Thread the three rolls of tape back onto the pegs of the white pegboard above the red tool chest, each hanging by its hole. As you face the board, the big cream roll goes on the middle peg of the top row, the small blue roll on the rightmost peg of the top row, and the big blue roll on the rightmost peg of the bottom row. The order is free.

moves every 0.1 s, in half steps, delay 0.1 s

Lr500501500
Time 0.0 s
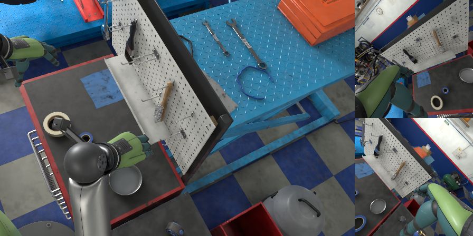C560 R500692321500600500569500572096t515488623i521606624m504606625r487607622l472604602e497695237 L439700382500600500430500429096t515512623i521394624m504394625r487393622l472396602e353700382

R510506491500502500500 L501514501t500494501i500506501m500506500r500506500l500504502
R525514474500504500500 L506534503t500490501i500510501m500511500r500511500l500508504
R544524457500506500500 L511560506t500486503i500508502m500506500r500506500l500505503
R558530445500510500500 L515584508t500497500i500501500m500501500r500501500l500498499
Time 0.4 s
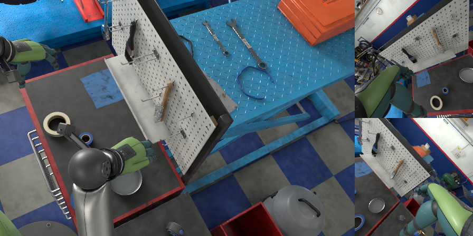C560 R504694318500600500571500571096t515488623i521606624m504606625r487607622l472604602e498696234 L440705382500600500430500429087t515504624i521403626m504402625r488401622l472401605e352702383

R567534437500510500500e527538443 L517596509t500499500i500501500m500501500r500502500l500499500e485532528
R571538430500512500500e524544437 L518604511t500484500i500509500m500506500l500503501e486534526
R573540425500512500500e524548440 L519604509t500500499i500500499m500503500r500502500l501500500e492534527
R574540427500512500500e522550444 L518606511t500491500i500504500m500503500r500501500l500502501e496536528
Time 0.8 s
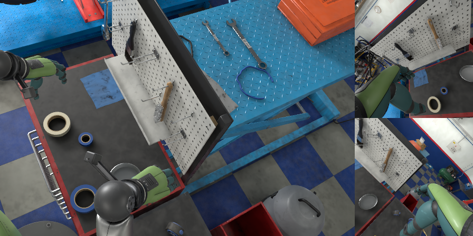C560 R517700305500600500576500565096t515488623i521606624m504606625r487607622l472604602e504705222 L443723384500600500430500429079t515498625i521406626m504404625r488403622l472401605e349708389

R571538432497512500500 L518606511t500509499i500496499m500499500e499534525
R564534439499510499500 L519604509e503532524
R553528449500508500500 L519604512e507532523
R543522458500506500500 L519604512i500499500e509532522
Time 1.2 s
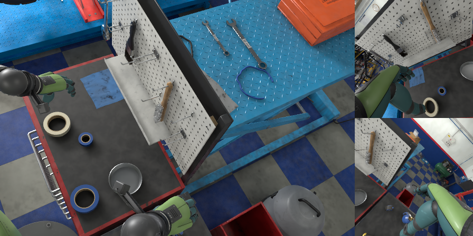C560 R532708291500600500581500559096t515488623i521606624m504606625r487607622l472604602e508715211 L447746386500600500430500429078t515499625i521405625m504405625r488404622l472403606e349716395

R527514473 L518602511e512530522
R510506488500502500500 L517606509e516532521
R501500499 L518606511e519534521
L516604512e522534521
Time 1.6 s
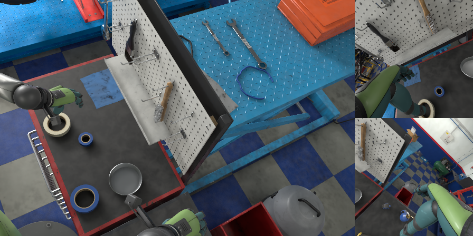C560 R538712284500600500583500556096t515488623i521606624m504606625r487607622l472604602e510720207 L451769388500600500430500429082t515501624i521404625m504405625r488404622l472403606e351723399

L517604509e526534520
L517604509
L517604509
L515604511
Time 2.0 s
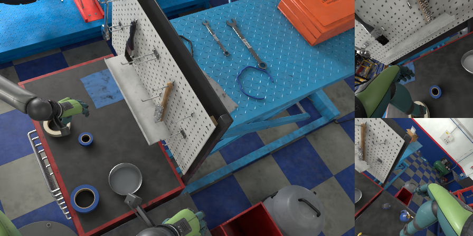C560 R538712285500600500583500556096t515488623i521606624m504606625r487607622l472604602e509720207 L455795391500600500430500429082t515501624i521404625m504405625r488404622l472403606e357731404

L514604509e536542516
L514606509e538542514
L512602508
L512598508500498500500
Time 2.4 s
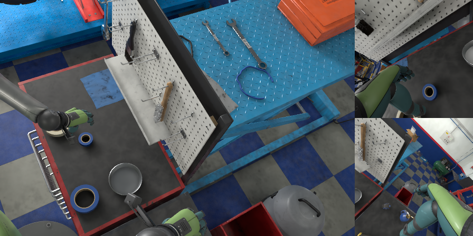C560 R538712285500600500583500556096t515488623i521606624m504606625r487607622l472604602e509720207 L458818393500600500430500429082t515501624i521404625m504405625r488404622l472403606e364740408

L508582506
L506558503
L503534503
L501514501
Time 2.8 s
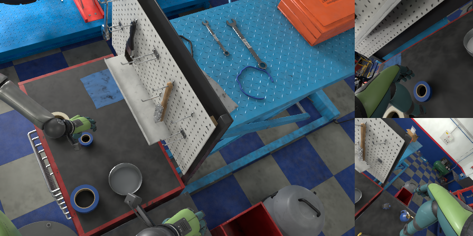C560 R538712285500600500583500556096t515488623i521606624m504606625r487607622l472604602e509720207 L460833394500600500430499428082t515501624i521404625m504405625r488404622l472403606e370749410

hold
hold
L503512500t500497500i500504500m500503500r500503500
L506526503501500499500t500496500i500503500m500501500r500505500l501504502
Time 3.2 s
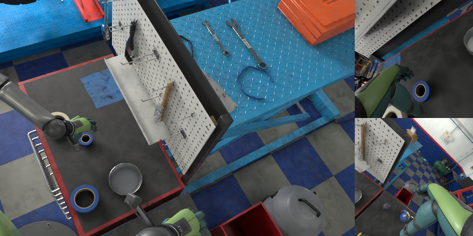C560 R538712285500600500583500556096t515488623i521606624m504606625r487607622l472604602e509720207 L460834394500600500430500428082t515501624i521404625m504405625r488404622l472403606e371751410

L504532502t500489501i500506501m500503500r500504500
L501532501t500497500i500505500m500504500r500503500l500501500
L500528500t500493500i500509500m500510500r500508500l500504501
L500522500t500492500i500510500m500512500r500512500l500508502
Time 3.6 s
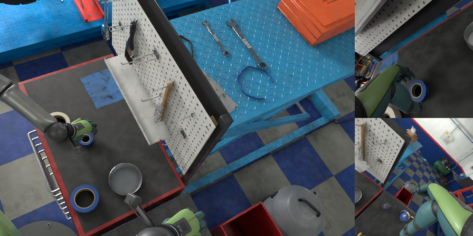C560 R538712285500600500583500556096t515488623i521606624m504606625r487607622l472604602e509720207 L461841394500600500430500428069t515494625i521412626m504409625r488409622l472406607e373754410

L500510500t500490500i500506500m500512500r500511500l500510502e507500499
L500504500t500498500i500505500m500505500r500505500l500508501
Lt500497500i500502500m500500499r500503500l500507500
Lt500488498i500506499m500502499
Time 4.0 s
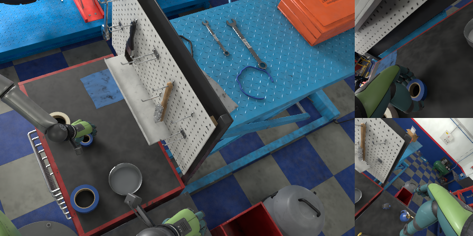C560 R538712285500600500583500556096t515488623i521606624m504606625r487607622l472604602e509720207 L461843394501600500430501428057t515490625i521419626m504419626r488421622l472417609e374755410

Lt501478497i500510499m500504499
Lt501478497i500511499m500506500
Lt501477496i499515498m500509499r500502500l500502500
Lm500510498r500504500l500503500
L500496500
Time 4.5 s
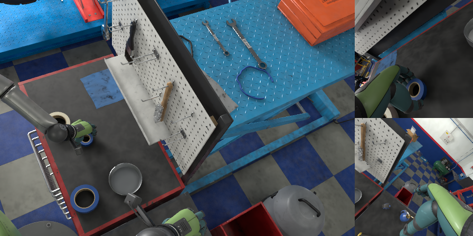C560 R538712285500600500583500556096t515488623i521606624m504606625r487607622l472604602e509720207 L461843394501600500430501428054t515487624i521418625m504418625r488422622l472421609e374755410

L501478499
L503454497
L507428493502500496500
L512410489502496493500
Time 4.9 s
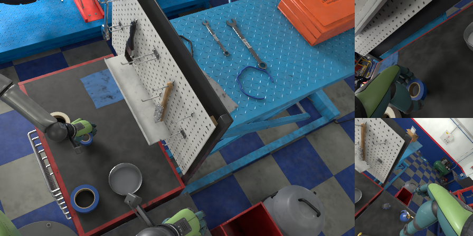C560 R538712285500600500583500556096t515488623i521606624m504606625r487607622l472604602e509720207 L461840394500600500430501428054t515487624i521419625m503418625r488425622l472423609e373753410

L516400485503492489500
L522398480504492483500m501509499r500503499e496454490
L527400476504490480500e503454489
L528400472505488479500
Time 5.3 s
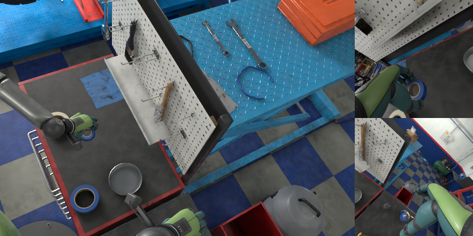C560 R538712285500600500583500556096t515488623i521606624m504606625r487607622l472604602e509720207 L465818391509600503434508425054t515487624i521419625m504418625r488425622l472424609e371744408

L531402469504488478500
L535404468505488476500
L538408468507486475500
L538410465505486473500e536458478
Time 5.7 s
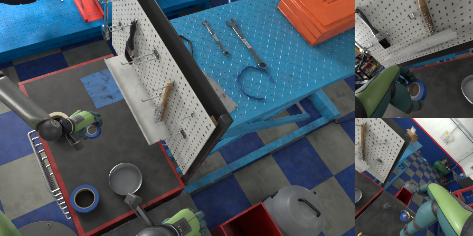C560 R538712285500600500583500556096t515488623i521606624m504606625r487607622l472604602e509720207 L471799386523597507442519421054t515487624i521419625m504419625r487426621l472424609e374735405

L540410464505486473500
L543410464505486473500
L546414464505486473500
L546414464507486472500
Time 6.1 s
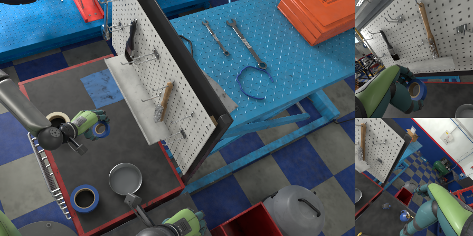C560 R538712285500600500583500556096t515488623i521606624m504606625r487607622l472604602e509720207 L480779378541590515456533417054t515487624i521419625m504419625r487426621l472424609e383727400

L546412461507484472500
L549416461505484473500
L551416461505486473500
L553418463507488475500
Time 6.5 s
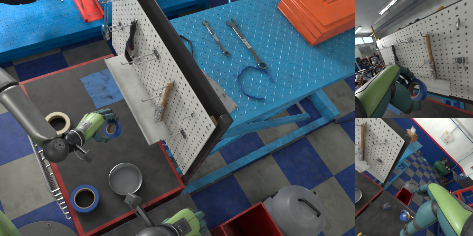C560 R538712285500600500583500556096t515488623i521606624m504606625r487607622l472604602e509720207 L492758369557578525476545414054t515487624i521419625m504419625r487426621l472424609e395719392

L553418463507488475500
L554420464505488476500
L558418466507488478500
L560420467505488479500
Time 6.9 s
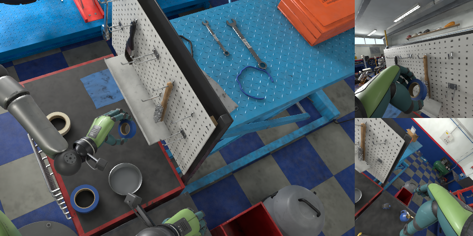C560 R538712285500600500583500556096t515488623i521606624m504606625r487607622l472604602e509720207 L504739362568565534493552415054t515487624i521419625m504419625r487426621l472424609e406713380

L559422473505490482500
L556430479503492486500
L545444486502496490500
L531462493
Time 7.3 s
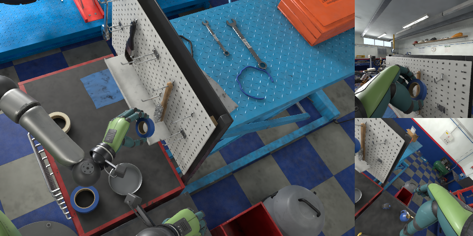C560 R538712285500600500583500556096t515488623i521606624m504606625r487607622l472604602e509720207 L517722356572555542507554416054t515487624i521419625m504419625r487426621l472424609e416709367

L517480498
hold
hold
hold
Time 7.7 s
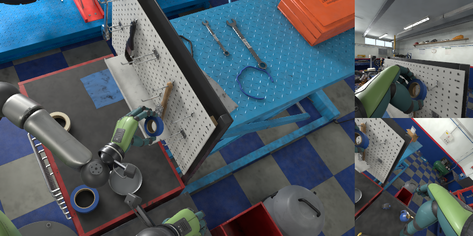C560 R538712285500600500583500556096t515488623i521606624m504606625r487607622l472604602e509720207 L522717355573554542508555417054t515487624i521419625m504419625r487426621l472424609e418709363

L515500511
L533500519
L541502522499498501500
L540504520497498503500
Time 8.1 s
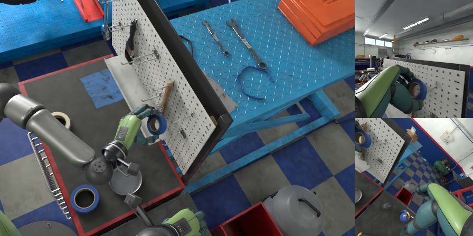C560 R538712285500600500583500556096t515488623i521606624m504606625r487607622l472604602e509720207 L525717357573554542508554416054t515487624i521419625m504419625r487426621l472424609e420710362

L534506520498500504500e523524495
L529514517e525532504
L525518515500500500500e521530505
L521520511503500494500
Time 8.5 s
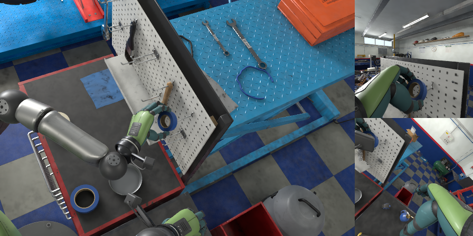C560 R538712285500600500583500556096t515488623i521606624m504606625r487607622l472604602e509720207 L533719361572556542507553416054t515487624i521419625m504419625r487426621l472424609e425715361

L517518509508500488500
L512518508512500481500
L512516508514500474500
L512516508517500471500e514530509
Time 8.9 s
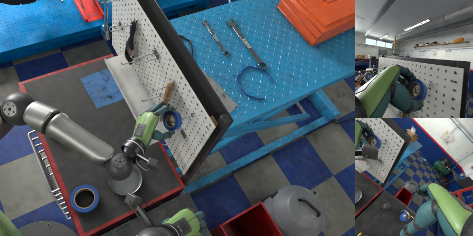C560 R538712285500600500583500556096t515488623i521606624m504606625r487607622l472604602e509720207 L536722363575550544511556418054t515487624i521419625m504419625r487426621l472424609e428719362

L511514506518500470500e519540512
L511514506517500471500e518538508
L510514505514500474500t500477496m501509498r500501500e516526499
L508514503512500478500e512512492
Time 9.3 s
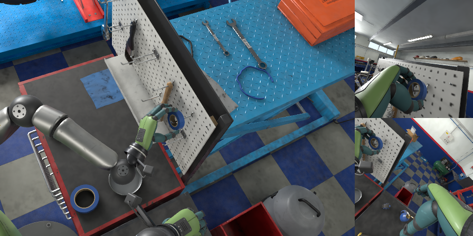C560 R538712285500600500583500556096t515488623i521606624m504606625r487607622l472604602e509720207 L539725365584524549525563426054t515487624i521419625m504419625r487426621l472424609e431726364

L506516503509500483500e509504486
L504514504506500489500e508500488
L503508503
hold
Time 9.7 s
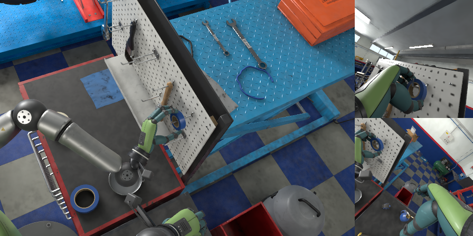C560 R538712285500600500583500556096t515488623i521606624m504606625r487607622l472604602e509720207 L541727366586509550533564431054t515487624i521419625m504419625r487426621l472424609e433728362

hold
L499500499t500482498i500511499m500507499
Lt500494500i500504500m500502500r500501500
L499500499t500501500i500499500m500499500r500499500l500499500
Lt500501500i500498500r500498500l500498500
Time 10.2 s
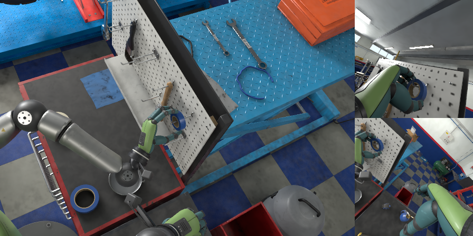C560 R538712285500600500583500556096t515488623i521606624m504606625r487607622l472604602e509720207 L541728366586509550533564431055t515489625i521419625m504418625r487426621l472423609e433728362

Lt500501500i500498500m500498500r500497500l500497500
Lt500501500i500498500m500497500r500497500l500497500
Lt500505500i500495500m500494500r500493500l500493500
L497500500t500510500i500490500m500490500r500483500l501488499
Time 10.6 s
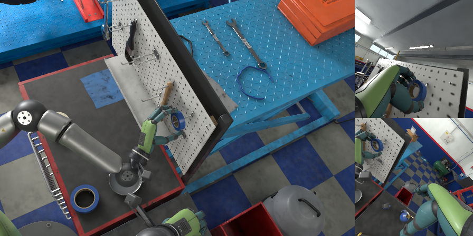C560 R538712285500600500583500556096t515488623i521606624m504606625r487607622l472604602e509720207 L541728366586509550533564431059t515490625i521417625m504416625r487423621l472421609e433728362

L482500492t500512500i500488500m500489500r500482500l501487498
L463500480r500487500
L442512469498500504500t500504500l499494498e478486526
L427530461498502510500t500499500i500503500m500502500r500503500l499501501e473494536
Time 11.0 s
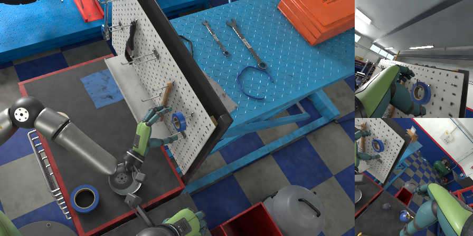C560 R538712285500600500583500556096t515488623i521606624m504606625r487607622l472604602e509720207 L535728363586509550533564431084t515503625i521404625m504404625r487404622l473406607e431726363

L422550462495504518500t500492500i500509500m500509500r500510500l500507502e474506546
L425562465492506527500t500489500i500512500m500512500r500512500l500510502e475518550
L433570469491508532500t500490500i500512500m500512500r500512500l500511501e474504537
L440574473490510534500t500490500i500512500m500512500r500511500l500506500e471476516
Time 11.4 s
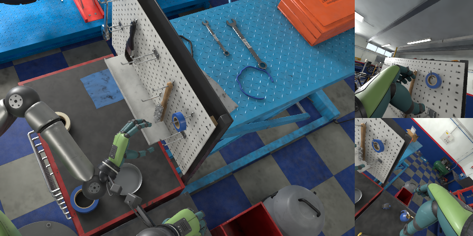C560 R538712285500600500583500556096t515488623i521606624m504606625r487607622l472604602e509720207 L519740355586525546520565427066t515495625i521414625m504414625r487414622l473414609e426727372

L444576478491510535500t500490500i500505500m500505500r500505500l500505500e473474511
L450576481490510536500t500491500i500505500m500505500r500504500l500504500
L455576484490510536500t501498500i500503500l500503500
L458574484490510536500t500501500i500502500
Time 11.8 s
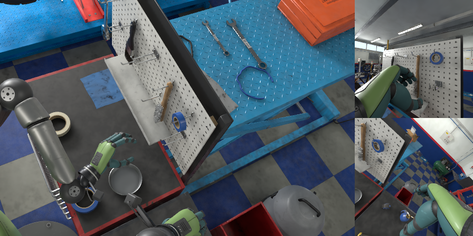C560 R538712285500600500583500556096t515488623i521606624m504606625r487607622l472604602e509720207 L507757349579549537498562422046t515484625i521423625m504422626r487422622l472421609e420723376

L461572484490510536500t500498500i500501500
L464572487490510536500t500489498i500505499m500503499
L465572488488510535500t500498500i500501500m500501500
L467572487488510535500t500501500i500499500
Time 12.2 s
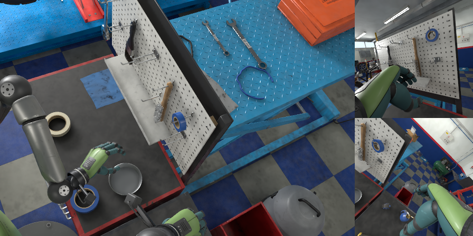C560 R538712285500600500583500556096t515488623i521606624m504606625r487607622l472604602e509720207 L498773346566570527477553419038t515479624i521427625m504425625r487423622l472422609e418727381

L468572489490510536500
L469574487490510536500m500499500
L469578487490510536500
L469580490490510536500
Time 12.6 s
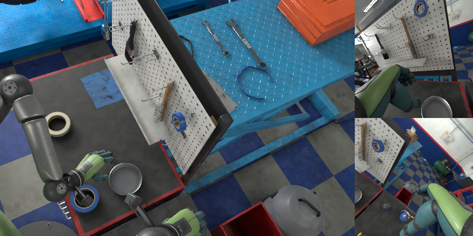C560 R538712285500600500583500556096t515488623i521606624m504606625r487607622l472604602e509720207 L491788343549585518460540417042t515482624i521425625m504425625r487423622l472422609e417731385

L469582490491510535500
L468588489491510535500
L468592486490510534500
L467596487490508534500
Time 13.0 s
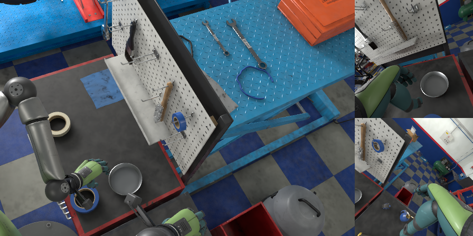C560 R538712285500600500583500556096t515488623i521606624m504606625r487607622l472604602e509720207 L483807341526596509446522419043t515482624i521425625m504424625r487423622l472422609e418739387

L468596489490508531500
L471592489492508527500
L478572490495506518500
L485548492
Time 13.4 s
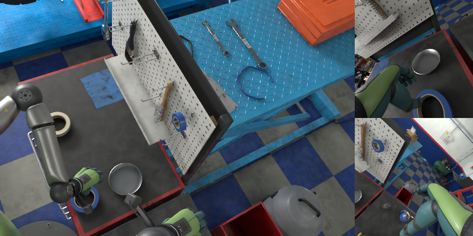C560 R538712285500600500583500556096t515488623i521606624m504606625r487607622l472604602e509720207 L475829337502600500437502422043t515482624i521425625m504424625r487423622l472422609e420749388

L492526497500500503500
hold
L500500500
hold
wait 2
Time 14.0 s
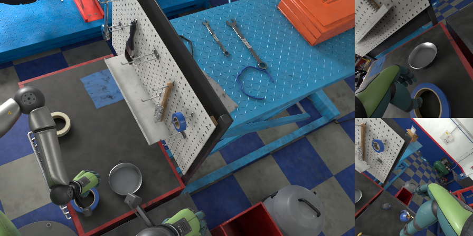C560 R538712285500600500583500556096t515488623i521606624m504606625r487607622l472604602e509720207 L473834337500600500437500422043t515482624i521425625m504424625r487423622l472422609e422753388

L505512506t500495500i500505500m500505500r500505500l500505500
L509524510
L508532509500502500500t500499500i500501500m500502500r500505500
L504532504t501493499i500503500m500502500r500506500l500505500
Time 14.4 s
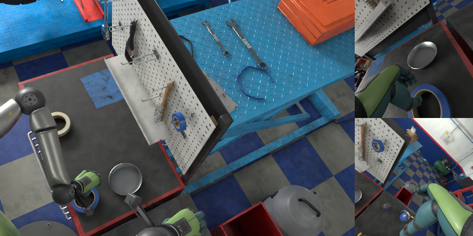C560 R538712285500600500583500556096t515488623i521606624m504606625r487607622l472604602e509720207 L475837338500600500437500422035t515478624i521429625m504428625r487428622l472426609e422754388

L503530503t500498500i500502500m500502500r500502500l500502500
L501524501t500496500i500505500m500505500r500505500l500505500
Lt500497500i500505500m500505500r500505500l500505500
L499504499t500496500i500505500m500505500l500505500
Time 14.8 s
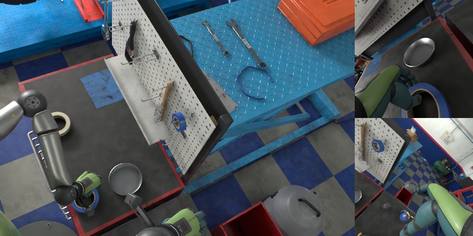C560 R538712285500600500583500556096t515488623i521606624m504606625r487607622l472604602e509720207 L475843338500600500436500423028t515475624i521432625m504431625r487433622l472430609e423758388

Lt500496500i500505500m500505500r500505500l500505500
Lt500496500i500505500m500505500r500505500l500505500
Lt500496500i500505500m500505500r500505500l500505500
Lt500496500i500505500m500505500r500505500l500505500
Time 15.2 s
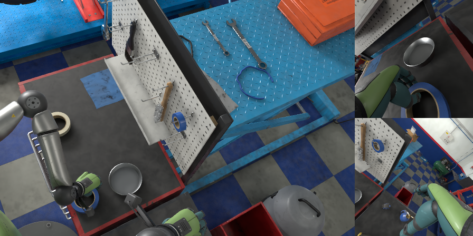C560 R538712285500600500583500556096t515488623i521606624m504606625r487607622l472604602e509720207 L475843338500600500436500423017t515470624i521438625m504438625r487439622l472437609e423759388

Lt500496500i500505500m500505500
Lt500498499i500502499m500501499r500504500l500504500
Lt501487496i499507497m500502498
Lt502477491i499511495m500504497
